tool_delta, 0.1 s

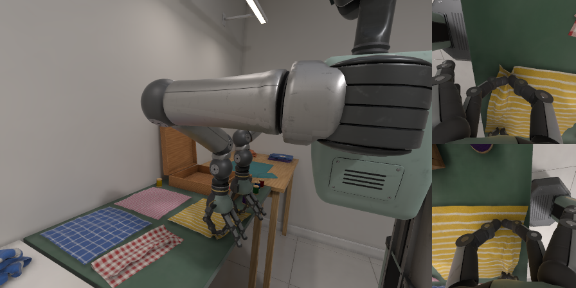R 123 421 835, 1 100 0, 87 -1 -49, 0, tips 0 -14 143, 23 100 132, 0 3 144, -23 100 132. L 31 421 669, 2 100 -1, -88 2 47, 0, tips 0 15 142, 23 -88 140, 0 1 140, -23 -89 140. Base. Camera 437, 1 16 99, 100 -5 0

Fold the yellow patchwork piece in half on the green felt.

R500501502500500500502t500500502i500503498m500501503r500503498 L500499503501500500500t500474486i500507504m500529478r500504503 B500500500
